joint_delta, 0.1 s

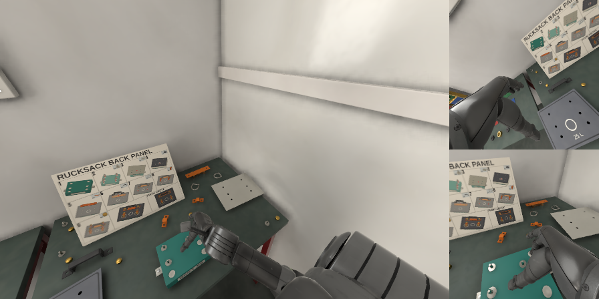R joints -4 19 -27 132 -11 -73 85, 391 -109 935, 38 51 -77, 81 -59 0, 71, tips 15 -12 123, 15 105 124, 6 43 74, -10 40 66, -21 39 60. L joints -18 113 21 124 80 -53 53, 413 328 1139, 0 0 -100, -100 0 0, 96, tips 15 12 123, 21 -106 124, 4 -106 125, -13 -107 122, -28 -104 102. Torso joints 383. Base. Head -35 33. Camera 63 -49 1496, 69 -48 -54, -57 -82 0

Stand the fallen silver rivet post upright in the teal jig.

R532512497508539458465483t500513502i500486502m500500500r500500499l500500500 B500500500
